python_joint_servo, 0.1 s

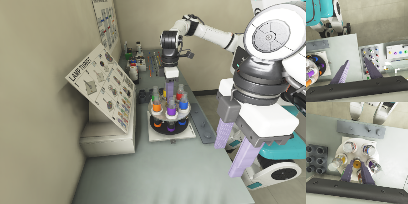R joints 111 9 -97 86 -69 89 -114, 437 10 162, 0 -1 -100, -15 99 -1, 28. L joints 136 78 -101 118 -65 115 -127, 314 368 247, 0 0 -100, -15 99 0, 60. Torso joints 289. Base. Camera 452 577 547, 9 -81 -58, -100 -7 -5
right.servo_j([1.941, 0.164, -1.700, 1.493, -1.203, 1.546, -1.995])
right.gripper.move(0.028)
left.servo_j([2.374, 1.370, -1.763, 2.057, -1.130, 2.014, -2.219])
left.gripper.move(0.060)
torso.move(0.289)
base.move(0.000, 0.000, 0.000)

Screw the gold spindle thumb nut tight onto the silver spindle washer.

right.servo_j([1.933, 0.166, -1.705, 1.501, -1.211, 1.536, -1.990])
right.gripper.move(0.000)
